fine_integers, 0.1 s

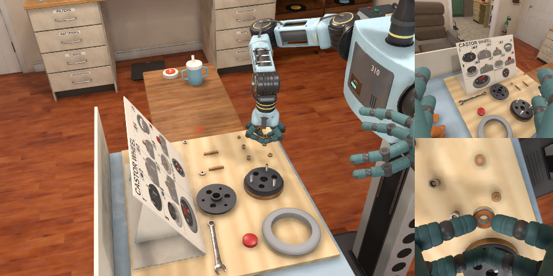R 357 -125 86, -1 0 -100, -91 41 0, 11, tips 19 -14 109, 19 14 109, -19 6 107, -19 -6 107. L 334 345 445, 79 -55 -28, -55 -83 11, 112, tips 19 66 131, 19 -66 131, -19 -66 131, -19 66 131. Base. Camera 721 883 942, -14 -78 -62, -98 21 -4
35749,-12462,8607,17021,-26328,-18,1118,1857,-1357,10861,1857,1381,10864,-1857,599,10736,-1857,-572,10738,33392,34490,44538,21464,-5507,15601,11170,1859,6612,13103,1857,-6614,13101,-1857,-6615,13101,-1857,6616,13100,0,0,0

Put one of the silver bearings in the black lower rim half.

37826,-6487,8656,16550,-26607,-18,0,1857,-975,10624,1857,833,10558,-1857,219,10437,-1857,-198,10494,33429,34546,44513,21447,-5520,15609,11170,1859,6612,13103,1857,-6616,13100,-1857,-6616,13100,-1857,6616,13100,3,-17,-2
